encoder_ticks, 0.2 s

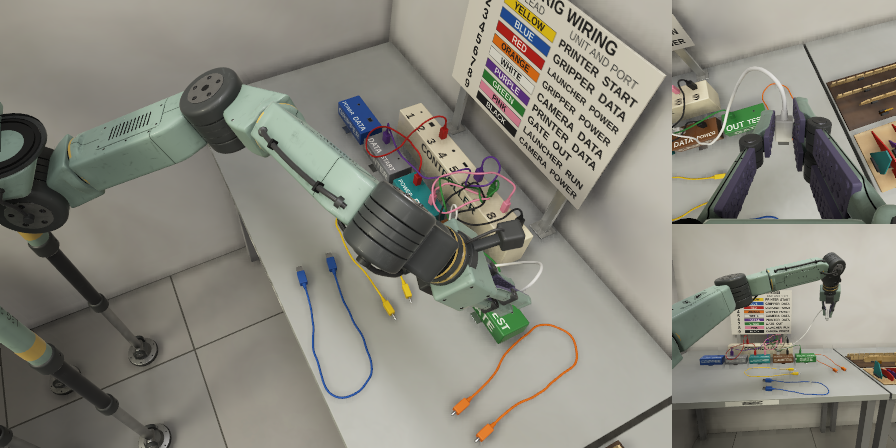R joints 8 112 84 65 -70 -84 118, 828 -443 311, 67 -14 -73, -21 -98 0, 17. Torso joints 592. Base. Camera 523 -655 896, 19 54 -82, 94 -33 0
2134,3325,3002,2792,1252,1094,3395,17,592,0,0,2048

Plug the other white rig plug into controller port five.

2124,3323,2994,2808,1257,1079,3381,0,592,0,0,2048
